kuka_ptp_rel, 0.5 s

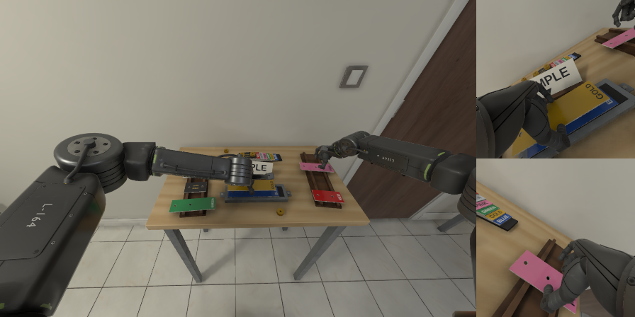R joints 97 53 -115 71 -91 36 -147, 659 -364 46, 2 16 -99, 99 -13 0, 33, tips 13 8 92, 13 71 92, 5 36 62, -8 33 56, -18 32 50. L joints 95 15 -107 101 51 -63 105, 528 -65 54, 0 -24 -97, -100 -1 0, 29, tips 13 -11 91, 13 -68 92, 5 -38 54, -8 -34 49, -17 -33 45. Torso joints 677. Base. Camera 140 -4 508, 77 -2 -64, -2 -100 0

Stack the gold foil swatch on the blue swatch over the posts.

R: GRIP(33.0)
L: PTP_REL {A1 -1.07, A2 0.05, A3 -0.31, A4 -0.41, A5 -1.18, A6 0.76, A7 0.45}
L: GRIP(13.3)
